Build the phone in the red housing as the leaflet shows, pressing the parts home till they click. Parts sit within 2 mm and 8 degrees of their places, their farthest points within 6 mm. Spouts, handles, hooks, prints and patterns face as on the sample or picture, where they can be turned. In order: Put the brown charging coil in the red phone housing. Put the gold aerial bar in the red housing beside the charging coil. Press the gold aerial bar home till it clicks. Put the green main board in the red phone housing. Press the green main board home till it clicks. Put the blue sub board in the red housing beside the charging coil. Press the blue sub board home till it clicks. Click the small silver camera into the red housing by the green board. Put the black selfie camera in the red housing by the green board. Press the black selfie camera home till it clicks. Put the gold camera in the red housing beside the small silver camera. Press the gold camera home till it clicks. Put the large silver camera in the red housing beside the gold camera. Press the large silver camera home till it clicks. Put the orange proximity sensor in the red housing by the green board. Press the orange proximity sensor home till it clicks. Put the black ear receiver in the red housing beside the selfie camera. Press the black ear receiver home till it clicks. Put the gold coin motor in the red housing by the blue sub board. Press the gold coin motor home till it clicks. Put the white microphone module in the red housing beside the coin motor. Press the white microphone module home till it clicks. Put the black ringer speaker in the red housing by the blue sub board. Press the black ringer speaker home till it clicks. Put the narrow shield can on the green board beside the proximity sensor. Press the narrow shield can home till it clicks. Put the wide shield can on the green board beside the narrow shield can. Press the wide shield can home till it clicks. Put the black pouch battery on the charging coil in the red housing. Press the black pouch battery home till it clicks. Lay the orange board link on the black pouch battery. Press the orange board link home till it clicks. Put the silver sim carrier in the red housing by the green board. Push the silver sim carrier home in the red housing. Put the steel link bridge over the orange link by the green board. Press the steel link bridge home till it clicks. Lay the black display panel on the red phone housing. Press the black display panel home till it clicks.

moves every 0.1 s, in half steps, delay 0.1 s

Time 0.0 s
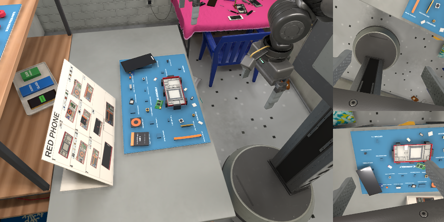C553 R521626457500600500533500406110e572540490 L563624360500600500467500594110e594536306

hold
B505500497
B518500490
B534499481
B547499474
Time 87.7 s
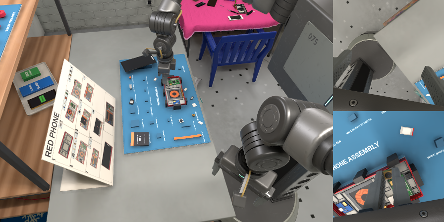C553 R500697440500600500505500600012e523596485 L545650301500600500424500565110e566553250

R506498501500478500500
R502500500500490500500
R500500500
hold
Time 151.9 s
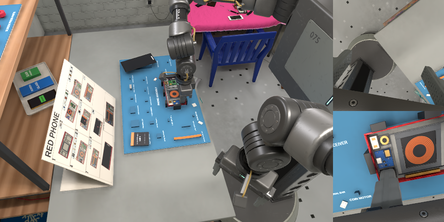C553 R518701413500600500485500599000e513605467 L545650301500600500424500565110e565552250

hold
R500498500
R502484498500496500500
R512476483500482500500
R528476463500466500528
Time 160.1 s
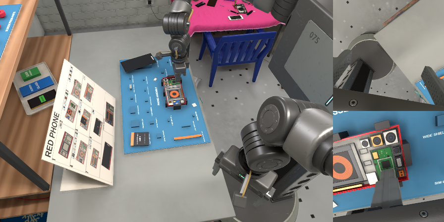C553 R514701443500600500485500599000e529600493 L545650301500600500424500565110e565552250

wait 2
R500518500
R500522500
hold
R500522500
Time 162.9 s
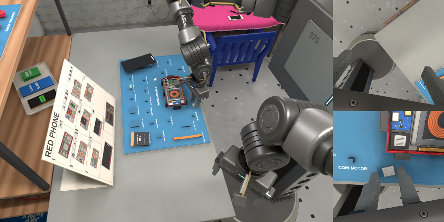C553 R532703412500600500458500591028e511607462 L545651301500600500424500565110e565552250

R500514502e500506500
R500514502e500508502
R500510500e500508504
Re500506502
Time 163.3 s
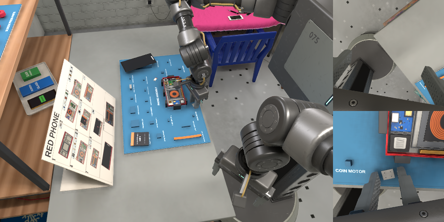C553 R532706412500600500458500591028e511609462 L545650301500600500424500565110e565552250

R500502500
hold
R500500500498500500484
hold
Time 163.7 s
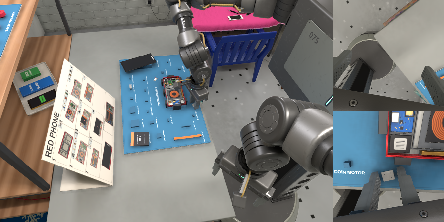C553 R531706412500600500458500591028e511609462 L545651301500600500424500565110e565552250

hold
hold
R502500500
hold
R500500500500500500493
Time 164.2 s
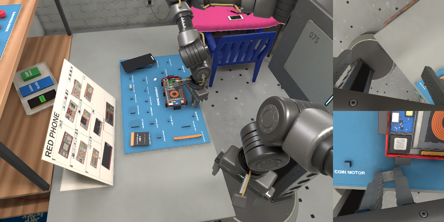C553 R532706412500600499458500591017e511610462 L545650301500600500424500565110e565552250

R500500500
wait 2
R500492500
R500482500
R500462500
R500448502
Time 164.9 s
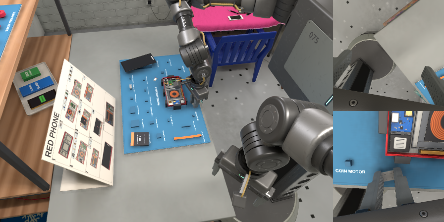C553 R532704412500600499458501591017e511607463 L545651301500600500424500565110e565552250

R490458515502502500500e502458516
R477478531502508500500e512470535
R464492552500514500500e530482567
R451494566500518500500e540486584
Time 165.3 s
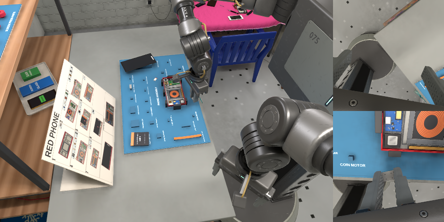C553 R529697415500600500461500592017e513601469 L545651301500600500424500565110e565552250

R443496581500520500500e548486589 Le500500500
R439502585500522500500e552490583
R441504583500522500500
R444502575500520500500
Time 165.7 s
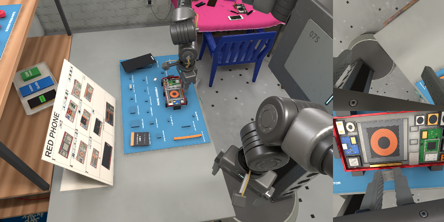C553 R518697431500600500474501597017e523599486 L545651301500600500424500565110e565552250

R455506560500516502500
R465506546500512502500
R481504524500508500500
R493502509
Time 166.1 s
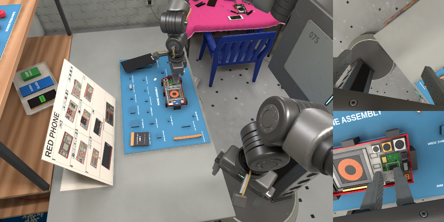C553 R509698442500600499484501599017e528599492 L545650301500600500424500565110e565552250

hold
hold
hold
R500504500
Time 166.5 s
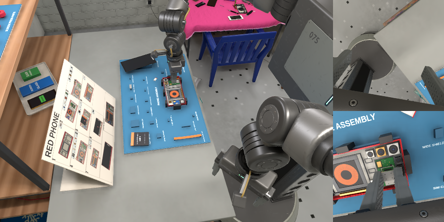C553 R509698442500600499485501599017e528599492 L545651301500600500424500565110e565552250

R500508500
R500512500502500500500
R502512500
R502508500
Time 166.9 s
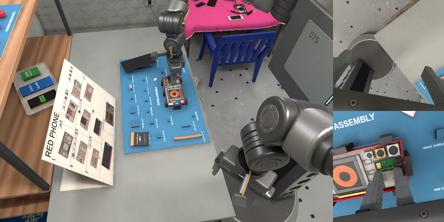C553 R509700442500600500485500599017e527600491 L545651301500600500424500565110e565552250

R500504500500500502510
R500500500500498502505
hold
R500498500500500500500
